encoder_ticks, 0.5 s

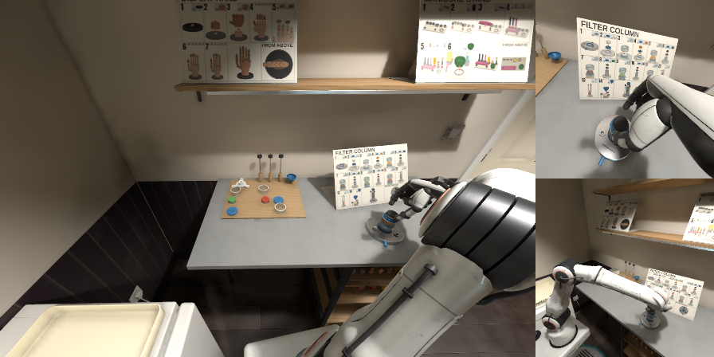R joints 66 19 91 26 71 -75, 454 -459 1039, 16 33 -93, 91 -41 1, 40, tips 21 24 177, 22 108 178, 9 62 100, -14 57 88, -31 57 79. Torso joints 469. Base. Camera 27 139 1553, 81 -14 -57, -17 -99 0
2801,2270,3081,2348,2853,1199,40,21,24,177,22,108,178,9,62,100,-14,57,88,-31,57,79,469,0,0,2048

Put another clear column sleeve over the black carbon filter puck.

2667,2178,3190,2356,2698,1312,43,21,22,177,22,111,178,9,62,105,-14,57,93,-30,56,83,469,0,0,2048
